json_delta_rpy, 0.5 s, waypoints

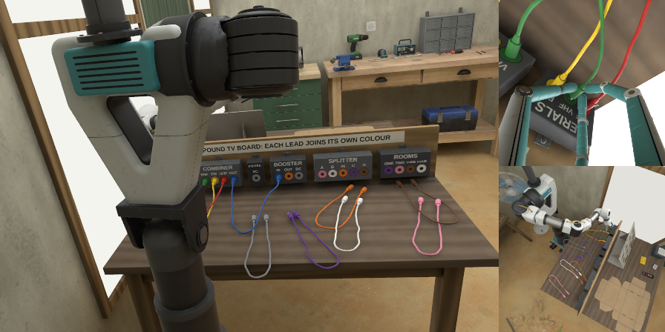R 543 312 65, 32 11 -94, -36 93 -1, 10, tips 0 -15 199, 8 6 198, -7 5 198. Base. Camera -497 -338 616, 87 29 -40, 27 -96 -11

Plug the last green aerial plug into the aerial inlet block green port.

{"arm": {"position": {"x": 4.3, "y": 0.0, "z": 1.6}, "rotation": {"roll": 0.7, "pitch": -5.1, "yaw": 0.0}, "grip": 0.05, "thumb": {"thumb_x": 1.0, "thumb_y": 22.0, "thumb_z": -8.0}, "index": {"index_x": -12.2, "index_y": -19.2, "index_z": -8.2}, "middle": {"middle_x": 7.1, "middle_y": -15.1, "middle_z": -4.8}}, "base": {"forward": 0.0, "left": -0.1, "turn_left": 0.0}}
